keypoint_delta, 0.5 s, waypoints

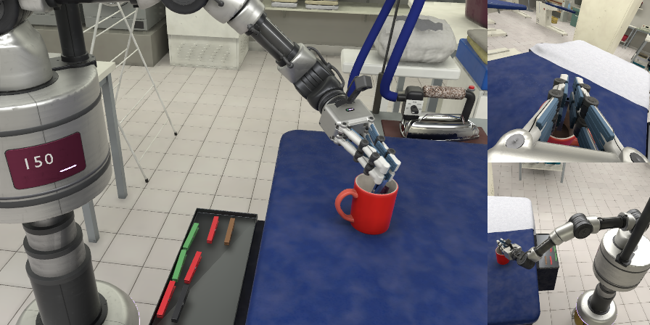R 257 433 725, 40 31 -86, -91 0 -42, 10. Camera 1471, 1 51 86, 100 -1 0

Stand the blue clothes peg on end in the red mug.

R501528498491499495509499504
